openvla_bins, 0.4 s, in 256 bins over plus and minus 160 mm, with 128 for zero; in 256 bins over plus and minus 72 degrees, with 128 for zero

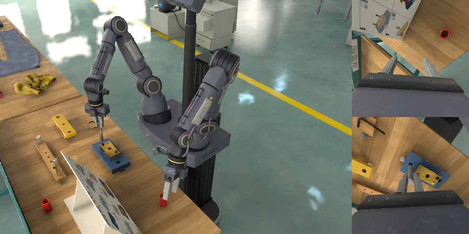R -384 37 1540, -2 81 58, 95 20 -24, 16. L -20 287 1159, -18 96 21, 40 -12 91, 70. Base. Camera 1087, 2 -81 -58

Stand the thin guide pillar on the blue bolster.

128 135 132 128 129 129 1 128 128 128 128 128 128 162 128 128 128
